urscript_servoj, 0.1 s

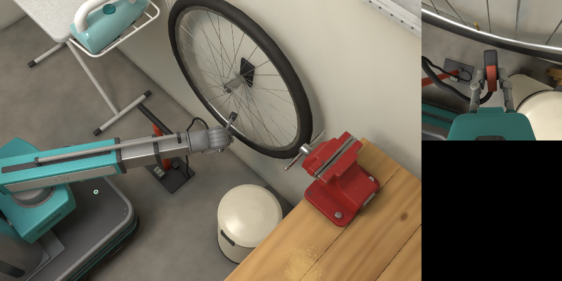R joints 33 103 82 24 -73 -57, 700 -328 469, 47 17 -87, 34 -94 0, 21. Torso joints 139. Camera 144 -825 1880, 32 34 -89, 72 -70 -1
servoj([0.5731, 0.103, 0.082, 0.4259, -1.2671, -0.9900])
rq_move(178)
set_torso([0.139])

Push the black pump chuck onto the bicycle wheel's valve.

servoj([0.5127, 0.095, 0.074, 0.3609, -1.1928, -0.8084])
rq_move(254)
